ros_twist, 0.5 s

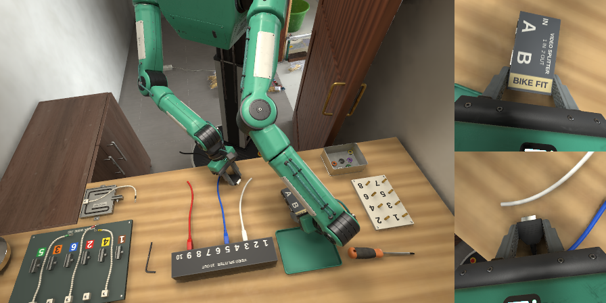R 462 310 18, 6 50 -86, 99 -12 0, 39. L 473 587 19, -37 -44 -82, -76 65 0, 66. Camera 850 552 830, -49 -33 -81, -48 87 -6

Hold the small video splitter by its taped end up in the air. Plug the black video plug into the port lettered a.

right_twist: {linear: {x: 0.000, y: 0.000, z: 0.000}, angular: {x: 0.00, y: 0.00, z: 0.00}}
right_gripper: {position: 0.029}
left_twist: {linear: {x: 0.005, y: 0.006, z: 0.003}, angular: {x: 0.00, y: 0.00, z: 0.00}}
left_gripper: {position: 0.081}
